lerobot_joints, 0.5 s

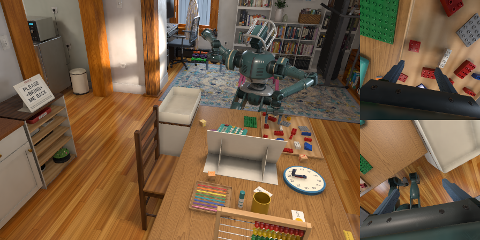R joints -7 129 31 122 -47 85 -136, 320 -266 1054, 0 0 -100, 0 -100 0, 110. L joints 100 52 -113 91 -84 76 -120, 496 307 819, -1 0 -100, -40 92 0, 78. Torso joints 300. Base. Camera 2262 609 1768, -74 -46 -49, -53 85 1
{"right_j1.pos": -7.4, "right_j2.pos": 129.2, "right_j3.pos": 31.1, "right_j4.pos": 122.0, "right_j5.pos": -46.6, "right_j6.pos": 84.9, "right_j7.pos": -136.4, "right_grip.pos": 100, "left_j1.pos": 99.7, "left_j2.pos": 52.3, "left_j3.pos": -112.7, "left_j4.pos": 90.7, "left_j5.pos": -83.7, "left_j6.pos": 75.5, "left_j7.pos": -120.2, "left_grip.pos": 71, "t1.pos": 300.3, "forward.pos": 0.0, "left.pos": 0.0, "turn_left.pos": 0.0}

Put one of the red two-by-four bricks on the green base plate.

{"right_j1.pos": -7.4, "right_j2.pos": 129.3, "right_j3.pos": 31.1, "right_j4.pos": 122.0, "right_j5.pos": -46.6, "right_j6.pos": 84.8, "right_j7.pos": -136.4, "right_grip.pos": 100, "left_j1.pos": 98.2, "left_j2.pos": 55.1, "left_j3.pos": -111.6, "left_j4.pos": 81.7, "left_j5.pos": -82.9, "left_j6.pos": 76.4, "left_j7.pos": -130.8, "left_grip.pos": 71, "t1.pos": 300.3, "forward.pos": 0.0, "left.pos": -0.1, "turn_left.pos": 0.0}
